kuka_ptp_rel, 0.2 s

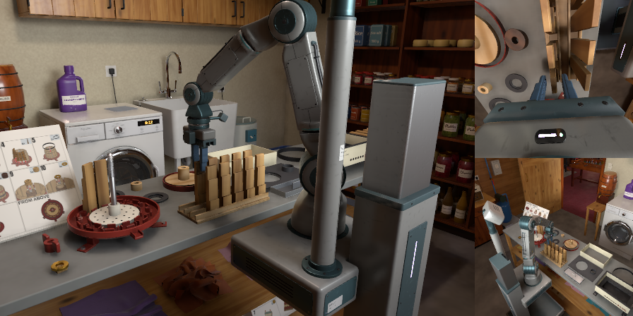R joints -43 9 -22 121 5 51 107, 417 146 905, 0 0 -100, -100 -2 0, 30. Torso joints 402. Base. Camera -539 772 1265, 74 -61 -28, -63 -78 1

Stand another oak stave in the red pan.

PTP_REL {A1 0.03, A2 0.23, A3 0.03, A4 0.13, A5 0.12, A6 -0.32, A7 -0.09}
